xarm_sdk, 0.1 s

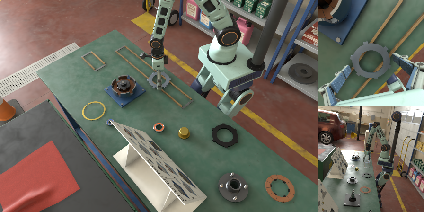R 323 -142 17, -1 0 -100, -38 -92 1, 138. Base. Camera 709 751 1077, -23 -55 -80, -90 42 -3
arm.set_servo_cartesian([323.1, -142.0, 16.8, 179.7, 0.3, -22.4])
arm.set_gripper_position(850)
base.move(0.0, 0.0, 0.0)

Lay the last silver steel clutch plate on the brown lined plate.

arm.set_gripper_position(696)
